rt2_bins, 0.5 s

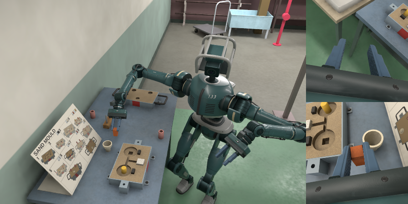R 561 -322 125, 68 46 -57, 56 -83 -1, 23. L 464 313 236, 76 -32 -57, -39 -92 0, 42. Base. Camera 1255 572 1067, -63 -54 -56, -65 76 1

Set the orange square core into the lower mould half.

0 137 217 133 129 128 117 228 128 128 128 128 128 128 157 128 128 128
